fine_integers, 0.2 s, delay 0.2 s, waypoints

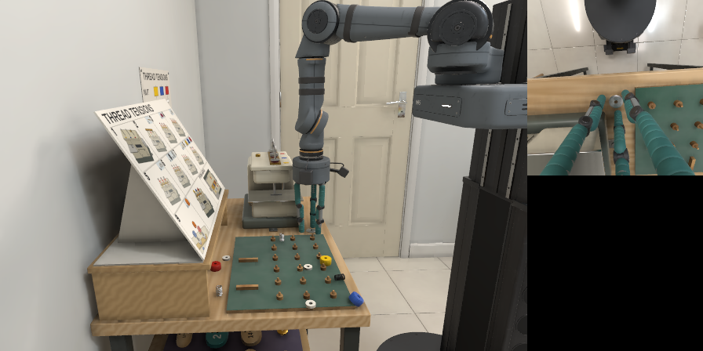R 416 -59 14, -1 0 -100, -63 78 1, 38. Base. Camera 561 832 413, -2 -96 -26, -100 2 -2
41610,-5901,1419,10474,-29544,-107,3832,0,0,0

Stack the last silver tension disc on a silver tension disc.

41582,-5901,1029,10486,-29626,-128,1938,-4,0,0
